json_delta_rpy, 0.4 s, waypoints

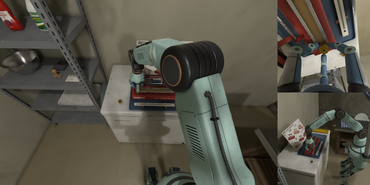R 536 220 95, 1 1 -100, -55 83 0, 36, tips 0 -25 147, 22 13 147, -23 14 147. Base. Head 0 52. Camera 48 210 665, 62 0 -79, 0 -100 0

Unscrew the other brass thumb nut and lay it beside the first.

{"arm": {"position": {"x": 0.9, "y": -0.3, "z": 0.5}, "rotation": {"roll": 0.2, "pitch": 0.7, "yaw": -51.0}, "thumb": {"thumb_x": 0.0, "thumb_y": 0.1, "thumb_z": 0.1}, "index": {"index_x": 0.0, "index_y": -0.1, "index_z": 0.0}, "middle": {"middle_x": 1.1, "middle_y": -0.9, "middle_z": 0.3}}, "base": {"forward": 0.1, "left": 0.1, "turn_left": 0.0}}
